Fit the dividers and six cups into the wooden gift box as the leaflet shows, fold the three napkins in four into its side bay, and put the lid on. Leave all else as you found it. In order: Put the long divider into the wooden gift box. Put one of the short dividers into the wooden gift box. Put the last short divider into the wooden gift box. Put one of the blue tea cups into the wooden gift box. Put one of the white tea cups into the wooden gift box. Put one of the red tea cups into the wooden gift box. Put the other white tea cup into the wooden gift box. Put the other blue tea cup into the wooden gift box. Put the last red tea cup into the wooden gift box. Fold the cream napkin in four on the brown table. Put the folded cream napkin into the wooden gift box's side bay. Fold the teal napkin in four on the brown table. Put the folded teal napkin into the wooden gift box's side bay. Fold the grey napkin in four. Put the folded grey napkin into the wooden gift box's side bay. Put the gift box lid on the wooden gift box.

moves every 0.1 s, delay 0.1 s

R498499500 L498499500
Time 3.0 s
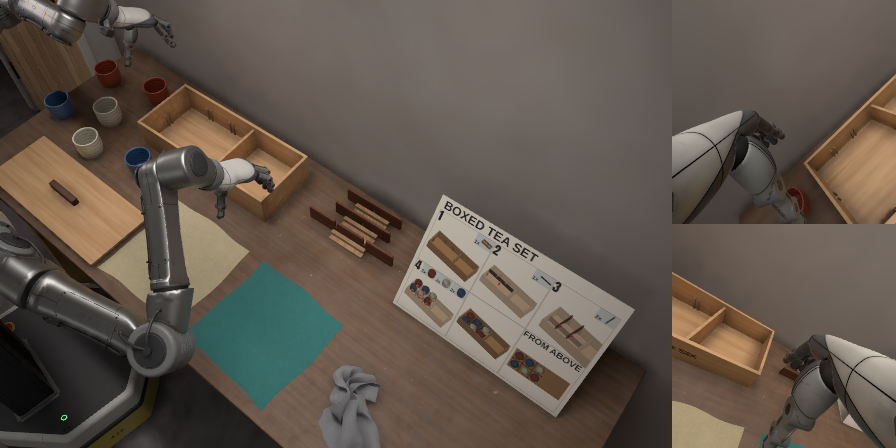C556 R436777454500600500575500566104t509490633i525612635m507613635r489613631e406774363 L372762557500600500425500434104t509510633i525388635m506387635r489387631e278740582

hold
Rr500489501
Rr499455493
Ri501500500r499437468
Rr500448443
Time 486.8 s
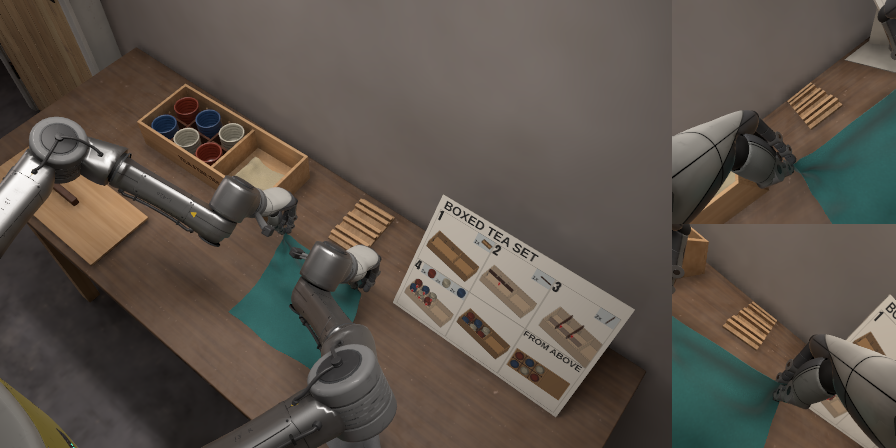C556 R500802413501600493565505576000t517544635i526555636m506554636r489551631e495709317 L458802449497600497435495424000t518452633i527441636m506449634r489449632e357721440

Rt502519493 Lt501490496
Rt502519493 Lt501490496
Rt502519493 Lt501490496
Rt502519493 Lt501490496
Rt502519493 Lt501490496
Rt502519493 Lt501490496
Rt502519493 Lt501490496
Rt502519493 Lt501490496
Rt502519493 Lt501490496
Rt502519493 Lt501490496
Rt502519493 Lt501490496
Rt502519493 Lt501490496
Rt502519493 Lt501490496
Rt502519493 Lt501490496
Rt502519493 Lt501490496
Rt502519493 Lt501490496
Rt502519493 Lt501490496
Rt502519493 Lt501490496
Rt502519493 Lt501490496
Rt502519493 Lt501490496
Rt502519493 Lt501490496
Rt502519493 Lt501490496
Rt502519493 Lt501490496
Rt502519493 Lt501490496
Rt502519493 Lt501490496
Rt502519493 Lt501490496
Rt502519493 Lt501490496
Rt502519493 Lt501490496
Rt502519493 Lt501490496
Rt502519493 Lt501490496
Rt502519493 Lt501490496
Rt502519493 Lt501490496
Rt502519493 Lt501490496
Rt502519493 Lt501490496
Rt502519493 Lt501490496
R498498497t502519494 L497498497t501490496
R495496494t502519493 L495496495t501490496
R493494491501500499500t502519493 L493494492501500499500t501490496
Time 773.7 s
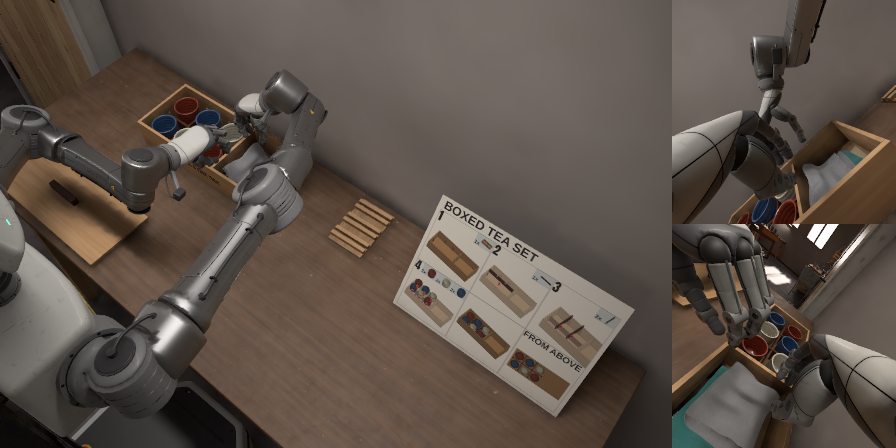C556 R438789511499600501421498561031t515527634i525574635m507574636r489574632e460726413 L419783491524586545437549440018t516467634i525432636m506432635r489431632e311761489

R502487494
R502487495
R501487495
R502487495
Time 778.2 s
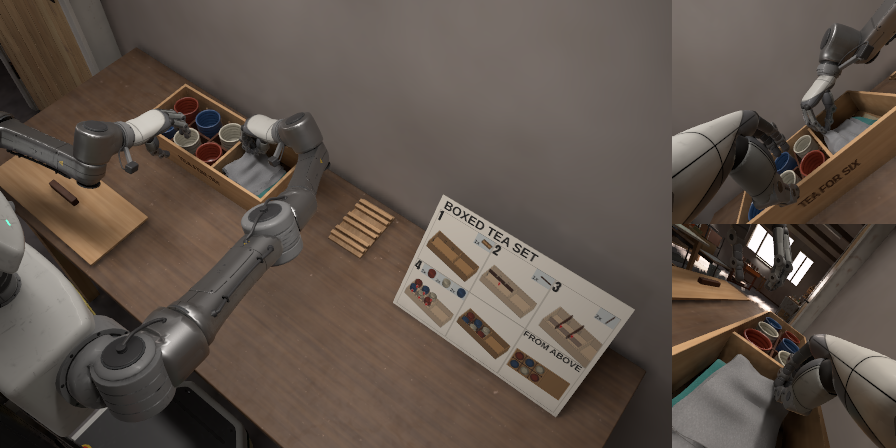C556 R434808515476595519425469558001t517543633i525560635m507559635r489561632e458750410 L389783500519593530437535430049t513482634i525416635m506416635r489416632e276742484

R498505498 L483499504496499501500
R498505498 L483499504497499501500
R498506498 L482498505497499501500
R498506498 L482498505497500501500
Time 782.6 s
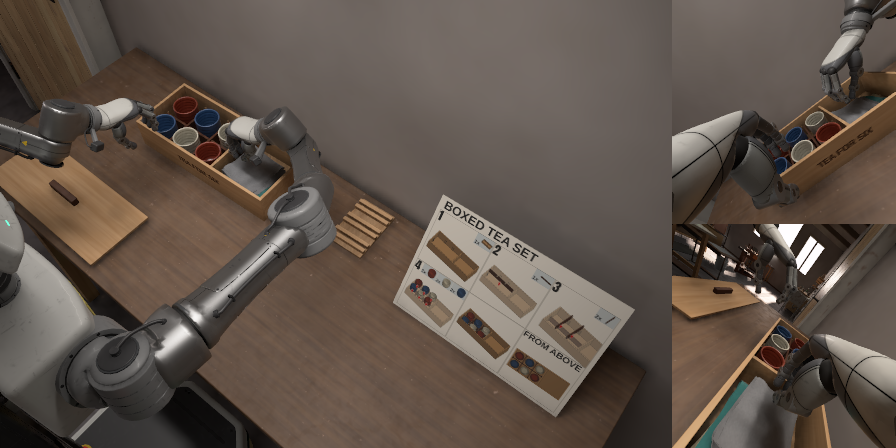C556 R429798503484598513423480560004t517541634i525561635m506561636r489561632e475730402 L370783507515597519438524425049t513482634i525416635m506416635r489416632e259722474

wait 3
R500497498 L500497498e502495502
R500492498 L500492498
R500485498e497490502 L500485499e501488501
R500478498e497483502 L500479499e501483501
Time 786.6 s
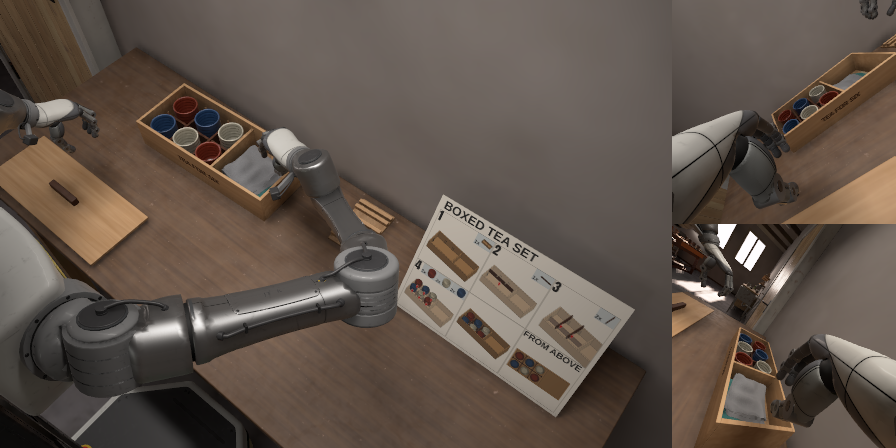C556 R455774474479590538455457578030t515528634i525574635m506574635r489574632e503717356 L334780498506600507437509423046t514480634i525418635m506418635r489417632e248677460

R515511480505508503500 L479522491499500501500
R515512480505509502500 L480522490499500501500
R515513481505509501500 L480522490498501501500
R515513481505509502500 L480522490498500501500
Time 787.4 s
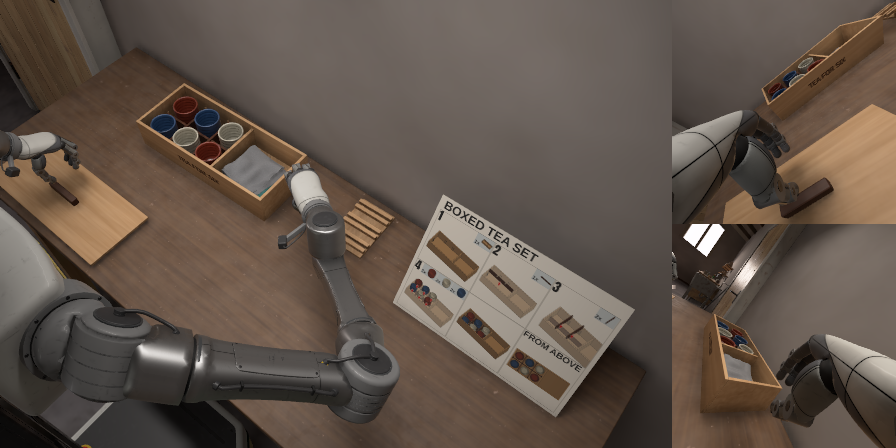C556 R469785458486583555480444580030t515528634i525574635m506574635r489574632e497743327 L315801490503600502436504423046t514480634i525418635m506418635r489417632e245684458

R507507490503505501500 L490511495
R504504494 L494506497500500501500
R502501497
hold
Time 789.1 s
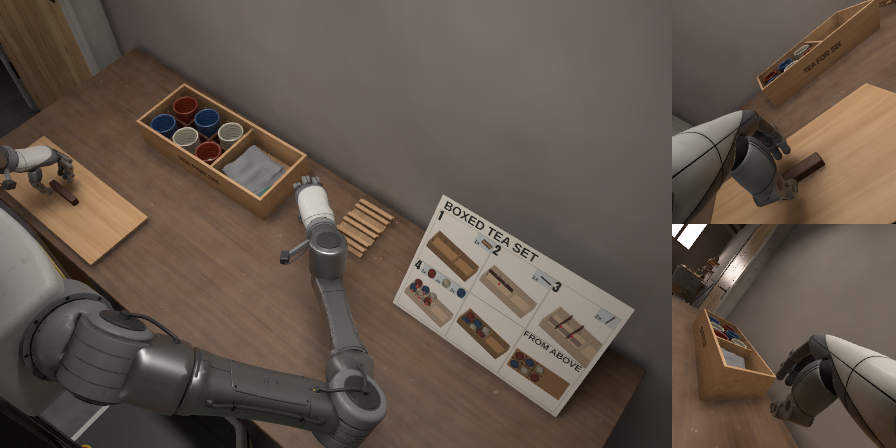C556 R471787456488581557484441579030t515528634i525574635m506574635r489574632e494748323 L312809489502600502436503423036t514476634i525424635m506423635r489425632e243692457

L499510499500500500500t500497500i500501500m501500500e503510504
L500506499t500501500m501500500e500509500
L500505499t499500500e499508499
L499504499t500494499i500503500m500502500
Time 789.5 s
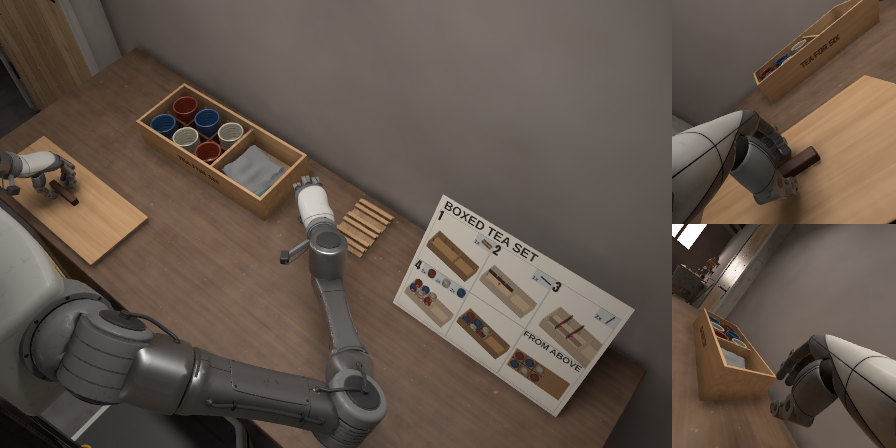C556 R471787456488581557484441579030t515528634i525574635m506574635r489574632e494749323 L312814489502600502436503423033t515474634i525425635m507425635r489425632e243695458

L500503499t500500501i500499500m500499500
L500502499t500495500i500502500m500501500
L500501499t500502500i500499500m500500501
hold
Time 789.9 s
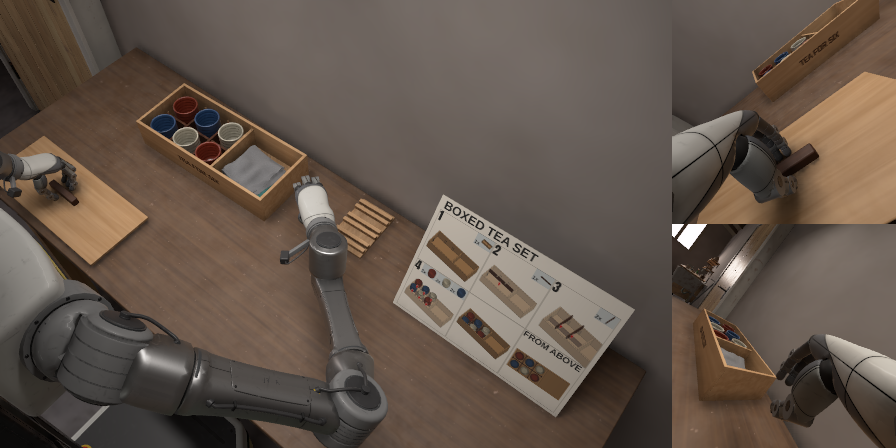C556 R471787456488581557484441579030t515528634i525574635m506574635r489574632e494749323 L312816489502600502436503423028t515471634i525427635m507425635r489425632e243697458

hold
Lt500497500i500503500m500503499r500504500
Li500502500
Lt501484496i499508498m499506498
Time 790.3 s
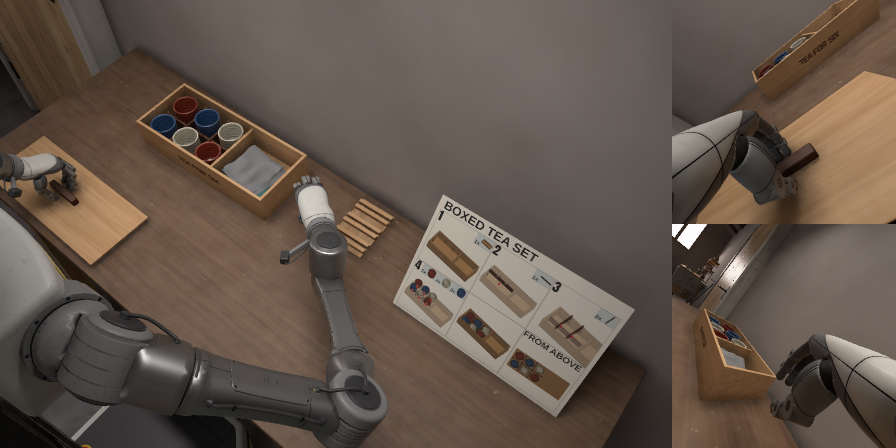C556 R471787456488581557484441579030t515528634i525574635m506574635r489574632e494749323 L312816489502600502436503423027t515471634i525428635m507427635r489427632e243697458

Lt500500501i500501500m500502500
Lt500496499i500502500m500501500
Lt500488496i500507498m500503499r500504500
Lt503473489i499516495m500508497r500503500
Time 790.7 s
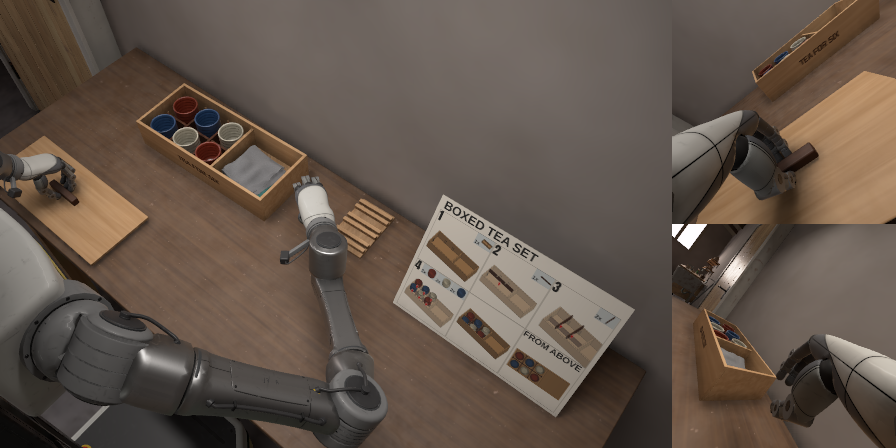C556 R471787456488581557484441579030t515528634i525574635m506574635r489574632e494749323 L312816489502600502436503423018t516465633i524431635m507430635r489429632e243697458

Lt503468485i498519493m499510496r500505500
Lt503469486
Lt503469486i497519493m499509497r500507498
Lt503468485i498520493m500510497r500508497
L500499499t503468484i498520492
Lt503468484
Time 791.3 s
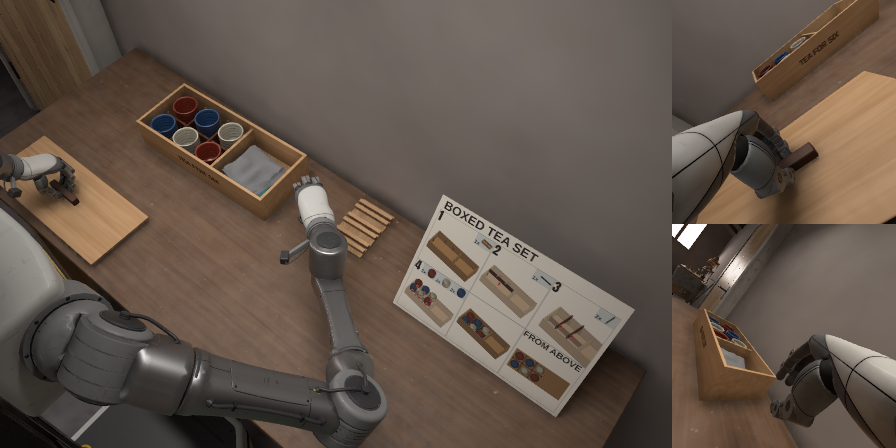C556 R471787456488581557484441579030t515528634i525574635m506574635r489574632e494749323 L312816489502600502436503423012t517461633i525434635m506433634r489433632e243697458

Lt503468484r500506498
Lt503468484
Lt503468484
Lt503468484
Lt503468484
Lt503468484
Lt503468484
Lt503468484
Lt503468484
Lt503468485
Lt503468485
Lt503468484
L500497498t503468484
L500495498t503468484
L500493499t503468485
L500492499t503468485r500506498
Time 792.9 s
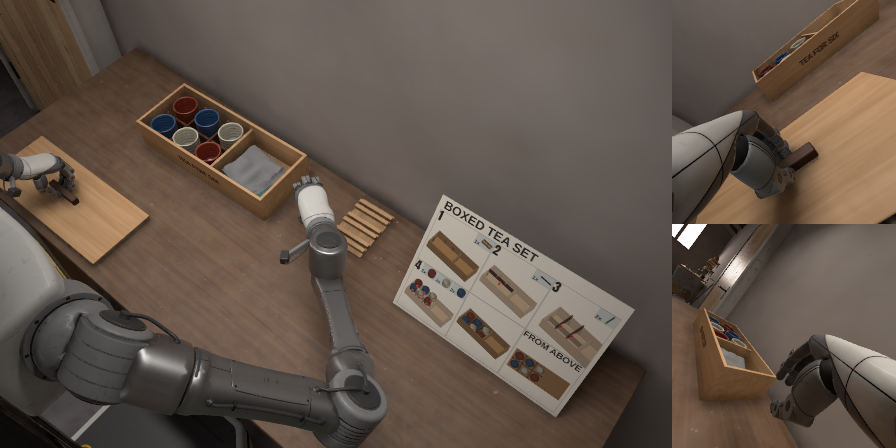C556 R471787456488581557484441579030t515528634i525574635m506574635r489574632e494749323 L312814489502600502436503423012t517462633i525434635m506433634r489433632e243696458

L500490499t503468484
L500487499t503468484
L500485499t503468484
L500485498t502468484
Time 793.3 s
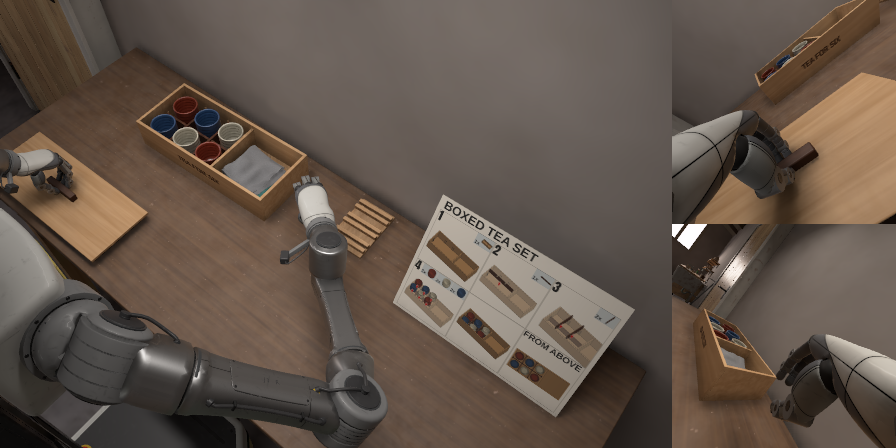C556 R471787456488581557484441579030t515528634i525574635m506574635r489574632e494749323 L312809489502600502436503423012t517462633i525434635m506433634r489433632e243691458

L500486499t502468485
L500487499t502468485
L500487499t502468485
L500489498t502468484
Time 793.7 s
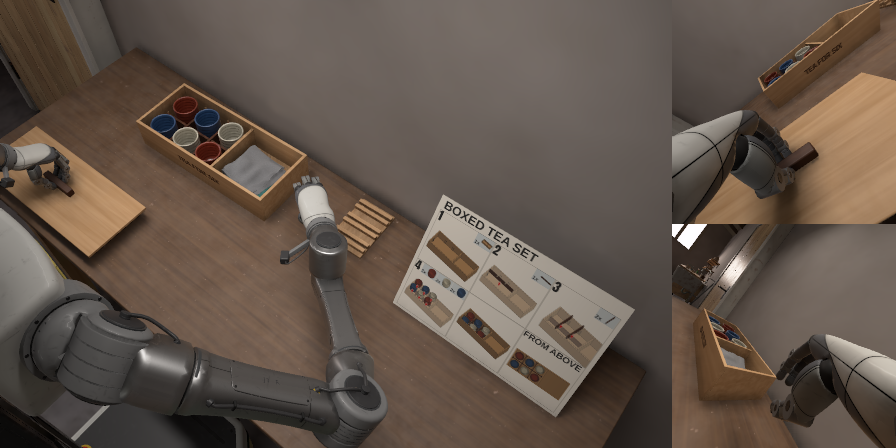C556 R471787456488581557484441579030t515528634i525574635m506574635r489574632e494749323 L312805489502600502436503423012t517462633i525434635m506433634r489433632e244686458

L500492499t502468484
L500494499t502468485
Lt502468485
Lt502468485
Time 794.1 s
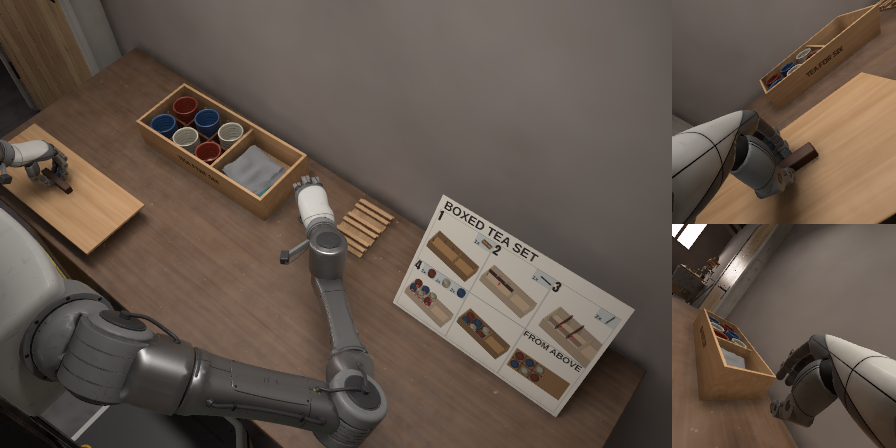C556 R471787456488581557484441579030t515528634i525574635m506574635r489574632e494749323 L312803489502600502436503423012t517462633i525434635m506433634r489433632e244684458

Lt502468485
Lt502468485
Lt502468485
Lt502468485
Lt502468485
Lt502468485
Lt502468485
Lt502468485
L502496499t502468485
L505494500t502468485m500510496
L509491501t502468485
L514487503t502468485
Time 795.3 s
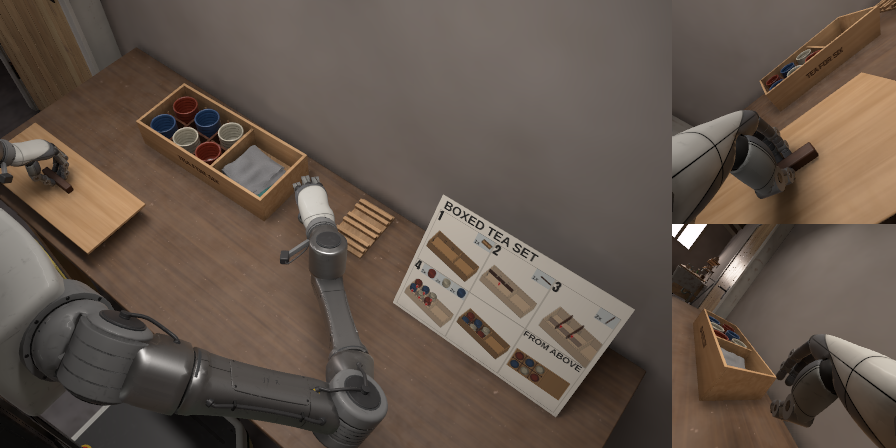C556 R471787456488581557484441579030t515528634i525574635m506574635r489574632e494749323 L314802490502600502436502423012t517462633i525434635m507433634r489434632e245683458

L518484505t502468485
L520483505t502468485
L521482505t502468485
L521482505t502468485
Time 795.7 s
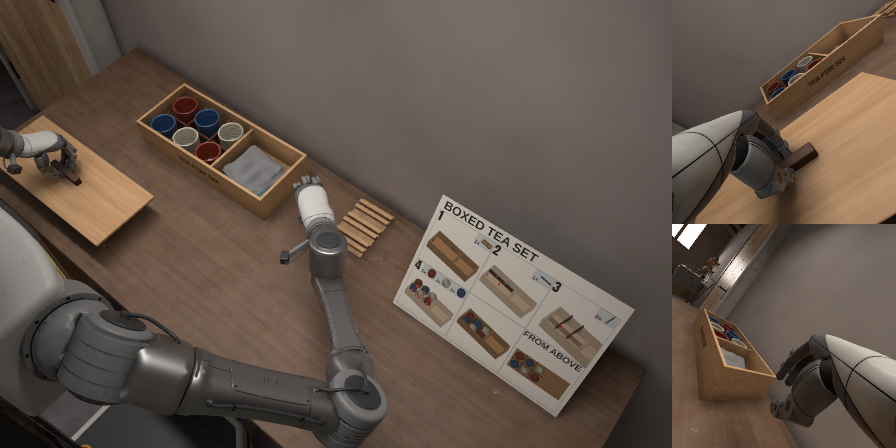C556 R471787456488581557484442579030t515528634i525574635m506574635r489574632e494749323 L321796492502600501436502423012t517462633i525434635m507433634r489434632e246682459

L521482506t502468485
L522484506t502468485
L523486505t502468485
L523488505t501468485
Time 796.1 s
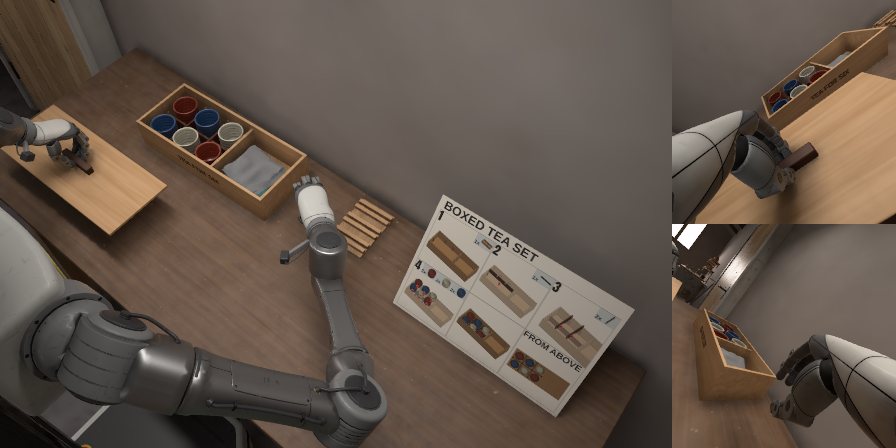C556 R471787456488581557484441579030t515528634i525574635m506574635r489574632e494749323 L331790495502600501436502423012t517462633i524434635m507433634r489434632e248684462

L524490506t501468485
L525492506t501468485
L525495506t501468485
L526496506t501468485e513517515
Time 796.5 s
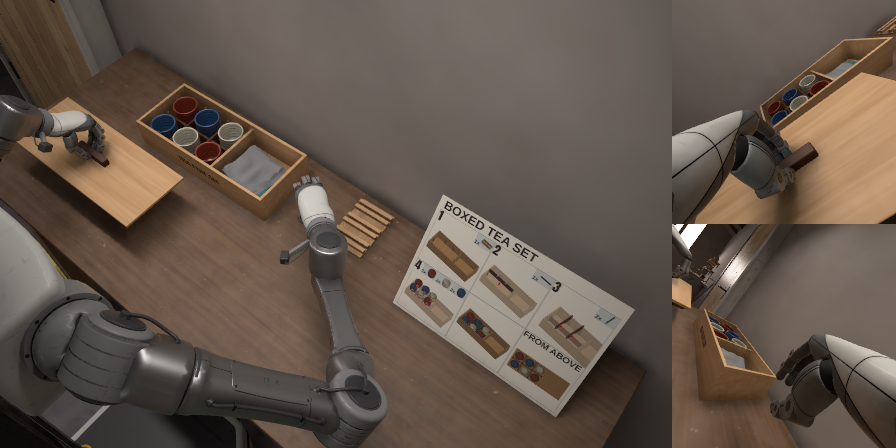C556 R471787456488581557484442579030t515528634i525574635m506574635r489574632e495748323 L341787498502600501436502423012t517462633i524434635m507433634r489434632e251691466

Re499501501 L526497507t501468485e514518516
L526497507t501468485
L526497507t501468485
L526497507500499499500t501468485
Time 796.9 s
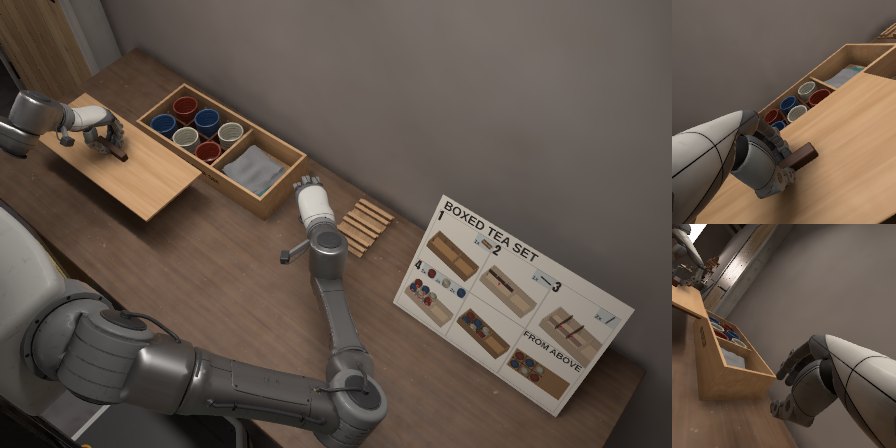C556 R471787456488581557484442579030t515528634i525574635m506574635r489574632e494748323 L352787502502600501436502423012t517462633i524434635m507433634r489434632e257698472

L526497506t501468485
L526497506t501468485
L526498507t501468485
L526498507t501468485
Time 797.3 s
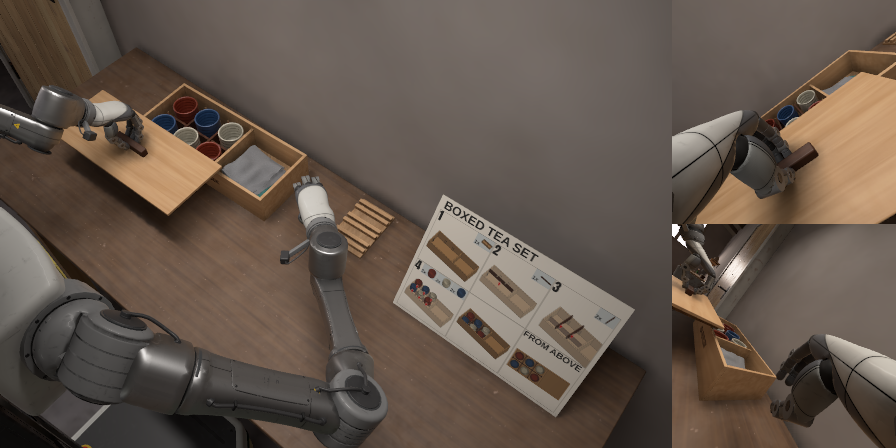C556 R471787456488581557484442579030t515528634i525574635m506574635r489574632e494748323 L364787505502600501437502422012t517462633i524434635m507433634r489434632e264706478

L526497507t501468485
L526497507t501468485
L526497507t501468485e524509513
L526497506t501468485
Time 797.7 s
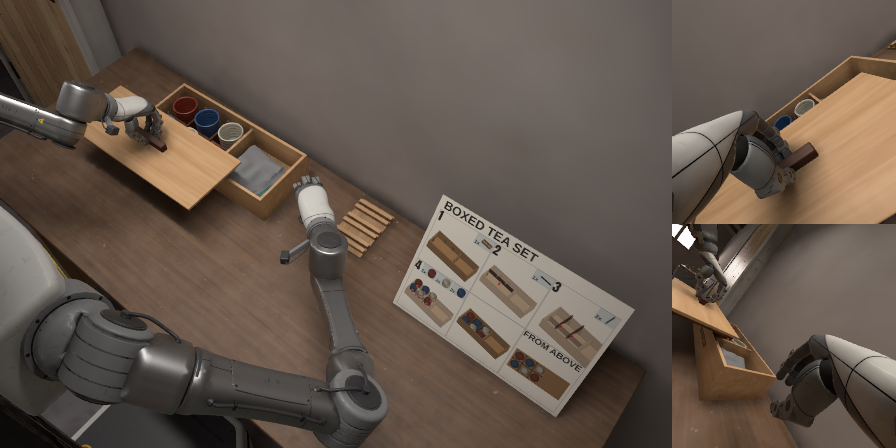C556 R471787456488581557484442579030t515528634i525574635m506574635r489574632e494748323 L377787509503600501437502422012t517462633i524434635m507433634r489434632e274711483

L526497507t501468485
L526498507500500499500t501468485
L525497507t501468485
L525497507t501468485
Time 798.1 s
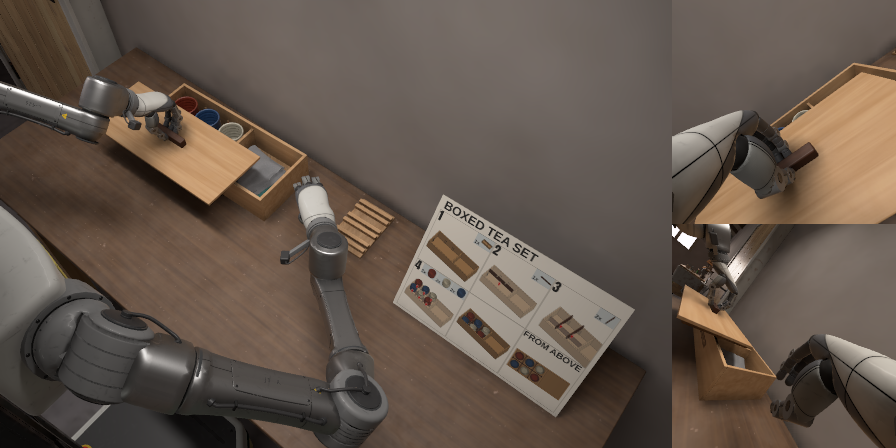C556 R471787456488581557484441579030t515528634i525574635m506574635r489574632e494748323 L387787513503600500437502422012t517462633i524434635m507433634r489434632e284716487

L526498506t501468485
L526499506t501468485
L525500507t501468485
L525501507t501468485
